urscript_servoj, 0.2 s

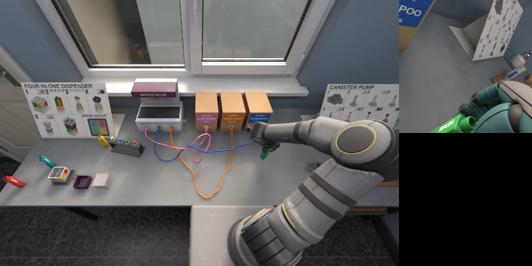R joints 60 37 53 125 -94 56 129, 428 -154 117, 1 0 -100, 34 -94 0, 17, tips 12 24 104, 20 53 106, 5 54 105. Torso joints 587. Base. Head 0 52. Camera 14 158 773, 62 0 -79, 0 -100 0
servoj([1.0449, 0.6537, 0.9327, 2.1881, -1.6439, 0.9861, 2.2540])
rq_move(200)
set_thumb([0.012, 0.024, 0.104])
set_index([0.020, 0.053, 0.106])
set_middle([0.005, 0.054, 0.105])
set_torso([0.587])
set_base([0.000, 0.000, 0.0000])
set_head([0.0015, 0.9083])

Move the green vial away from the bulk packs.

servoj([0.9326, 0.6313, 1.0048, 2.2905, -1.5918, 1.0775, 2.4084])
rq_move(247)
set_thumb([0.014, 0.036, 0.101])
set_index([0.019, 0.045, 0.104])
set_middle([0.005, 0.050, 0.103])
